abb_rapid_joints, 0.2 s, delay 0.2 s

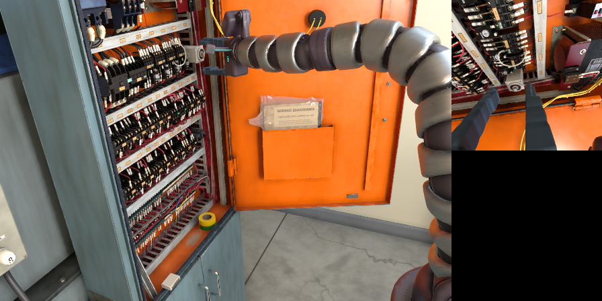R joints 3 6 20 20 28 -8 26, 747 -370 657, 87 -49 -1, 1 -1 100, 69. Torso joints 211. Camera 157 630 833, 44 -79 -42, -89 -45 -7
MoveAbsJ [2.5,5.7,19.7,20.3,28.2,-7.8,25.8], vmax, fine, tool0;
g_MoveTo 69.4;
Set_torso [211.4];

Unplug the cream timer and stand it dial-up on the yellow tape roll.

MoveAbsJ [0.5,8.5,19.1,17.2,29.4,-6.2,27.7], vmax, fine, tool0;
